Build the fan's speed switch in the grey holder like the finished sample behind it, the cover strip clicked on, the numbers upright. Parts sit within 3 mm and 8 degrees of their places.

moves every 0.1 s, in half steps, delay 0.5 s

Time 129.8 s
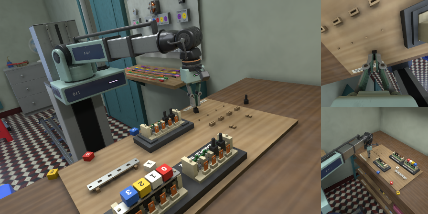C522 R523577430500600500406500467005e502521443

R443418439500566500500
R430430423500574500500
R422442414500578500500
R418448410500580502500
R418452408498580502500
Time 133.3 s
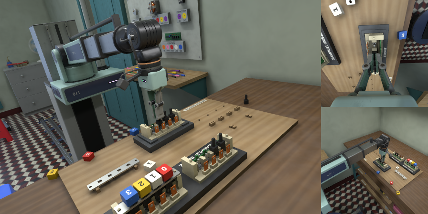C522 R490567393500600500437500578013e474512413

R569468539500486500500
R601486556500478500500
R615500564500474500500
R619506568500472500500
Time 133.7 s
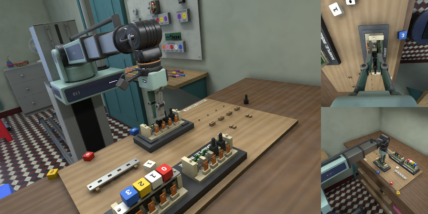C522 R490566393500600500437500578013e475510413

R621508568500470498500
R621508568500470498500
R621510568502470498500
R619510568502470500500
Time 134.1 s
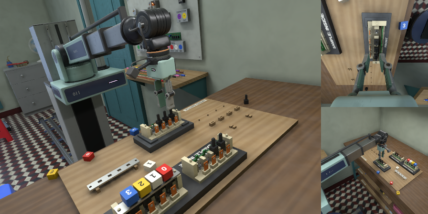C522 R499561398500600500432500573026e483507417

R619508568500468500500
R621508568500468500500
R621508568500468500500
R621510568500470498500
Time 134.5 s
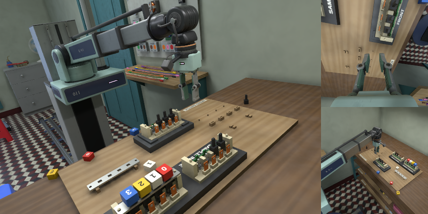C522 R522562411500600499419500559026e505508428

R619510568500470498500
R619514566500472498500
R613522564502474500500
R591536552502478500500
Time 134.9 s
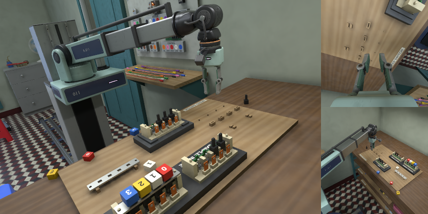C522 R540564421500600500411500545026e519509435

R563546537502482500500
R534536519
R514522508
hold
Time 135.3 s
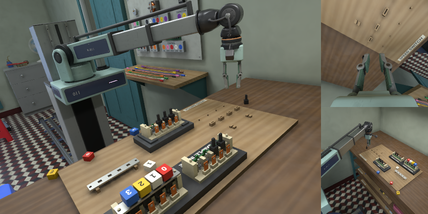C522 R560565433500600499404500529026e538511444

hold
hold
R498512500500502500500
R498524500
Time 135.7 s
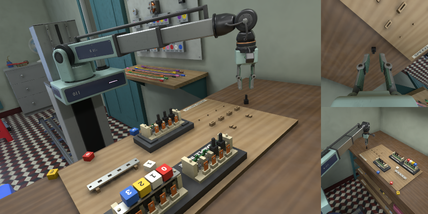C522 R573572440500600500402500518026e551517450

R498540500498504500500
R500546498
R500536500
R500520500500500500500
